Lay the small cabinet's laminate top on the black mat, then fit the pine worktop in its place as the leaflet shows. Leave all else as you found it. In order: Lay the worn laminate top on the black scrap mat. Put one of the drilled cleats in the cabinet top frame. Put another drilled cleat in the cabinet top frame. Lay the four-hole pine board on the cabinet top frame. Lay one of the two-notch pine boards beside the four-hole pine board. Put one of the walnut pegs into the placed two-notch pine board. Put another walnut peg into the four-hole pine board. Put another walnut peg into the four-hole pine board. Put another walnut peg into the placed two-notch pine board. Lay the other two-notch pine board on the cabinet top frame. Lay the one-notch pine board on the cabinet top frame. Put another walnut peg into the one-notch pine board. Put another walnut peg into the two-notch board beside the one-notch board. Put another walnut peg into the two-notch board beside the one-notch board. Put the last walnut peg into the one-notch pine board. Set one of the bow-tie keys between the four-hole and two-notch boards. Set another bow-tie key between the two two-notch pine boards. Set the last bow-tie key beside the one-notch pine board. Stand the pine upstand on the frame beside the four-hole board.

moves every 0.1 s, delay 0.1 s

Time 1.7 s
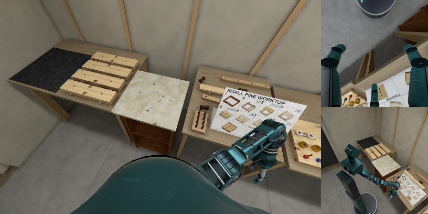C555 R611679291500600500494500600148t500416653i573542653m427542653e553623275

hold
R500501501501500497500t500506500i495497500m505497500
R501503502502500493500t500512500i490494500m510494500
R501505503502501489500t500511500i490494500m510494500
R500505503503502485500t500508500i491495500m509495500
R498504504504502483500t500506500i491495500m509495500
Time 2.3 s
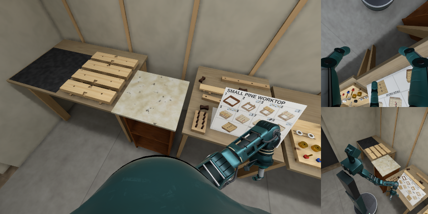C555 R612680292512599503495498600127t500428653i562536653m438536653e549627274

R496503504504503482500t500505500i491495500m509495500
R495502503505504483500t500506500i491495500m509495500
R494501503505505483500t500507500i491495500m509495500
R494500503505505483500t500508500i490494500m510494500
R493500504505505483500t500508500i490494500m510494500
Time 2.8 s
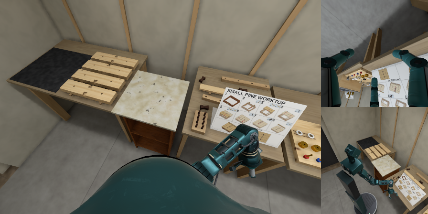C555 R610681294544589509500490600099t500438653i549528653m451528653e534638268

R492499503505505483500t500508500i490494500m510494500
R492498503505505483500t500508500i490494500m510494500
R492498502505505483500t500508500i489494500m511494500
R491499502506505484500t500510500i495497500m505497500
R491498502506505484500t500512500i495497500m505497500
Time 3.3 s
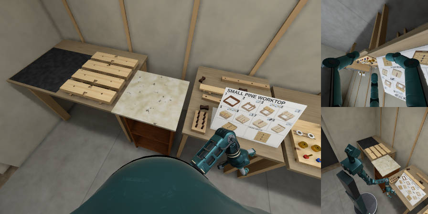C555 R607680295571569511505479598067t500451653i533519653m467519653e520644262

R491498502506505483500t500512500
R491498502506504483500t500504499i493496498m507496498
R491498502506504483500t500511496i484491494m516491494
R491497502507504483500t500504499i498499499m502499499
R491497502507504483500t500501501i506503502m494503502
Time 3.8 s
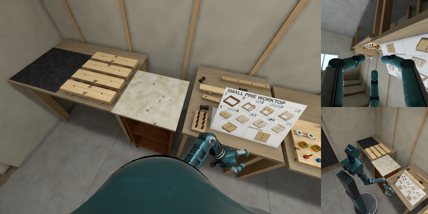C555 R602678297590542511505466594038t500467651i521512650m479512650e510647256

R491497501507504484500
R491497501507504484500
R492497501506503484500
R492497501506503485500
R494498501505502488500
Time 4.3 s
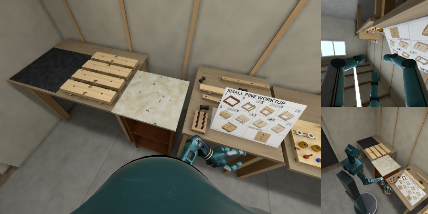C555 R598675297599512507499454589052t500466652i530517653m470517653e506648254

R496498501504501492500
R498499500502501496500
R499500500501501498500
hold
hold
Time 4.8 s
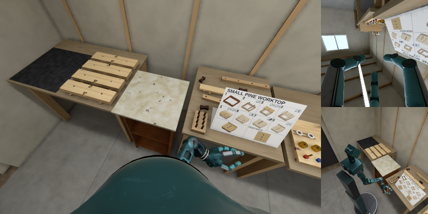C555 R596674297600500505495450586052t500466652i530517653m470517653e506648254

hold
B500500502
B500500508
B501500517
B501500526
B501500534
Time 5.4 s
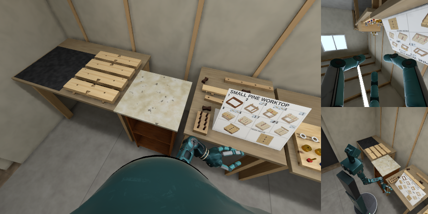C555 R596674298600500505495450586052t500466652i530517653m470517653e506648254

B501500541
R499500500 B501500548
B501500555
B502500561
B502500566
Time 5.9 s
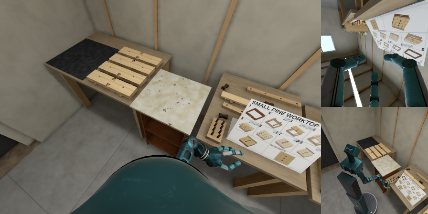C555 R596674298600500505495450586052t500466652i530517653m470517653e506648254

R499500501 B502500570
B502500574
B502500578
R500499500 B502500580
B503500582
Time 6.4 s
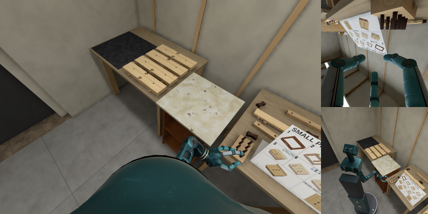C555 R596674298600500505495450586052t500466652i530517653m470517653e507648254

B503500583
B502500582
B502500581
B502500579
B502500577
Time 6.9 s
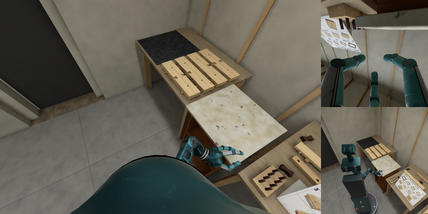C555 R596674298600500505495450586052t500466652i530517653m470517653e507648254

B502500573
B502500568
B502500562
B502500556
B502500550
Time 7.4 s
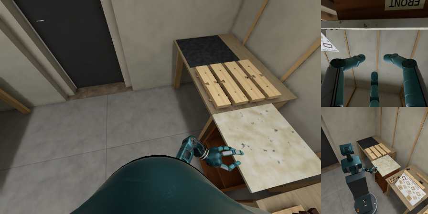C555 R596674298600500505495450586052t500466652i530517653m470517653e506648254

B501500544
R501500499 B501500536
B501500528
B501500520
B500500512
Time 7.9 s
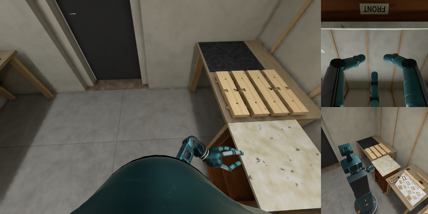C555 R596674297600500505495450586052t500466652i530517653m470517653e506648254

hold
R500500499
hold
hold
hold
R500501500
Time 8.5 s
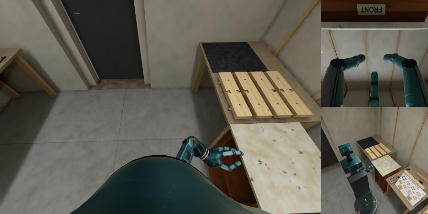C555 R596674297600500505495450586052t500466652i530517653m470517653e506648254

R500505500e500505500
R500512500e500513500
R500520500e500519500
R500525500e501521501
R500525501e501521501
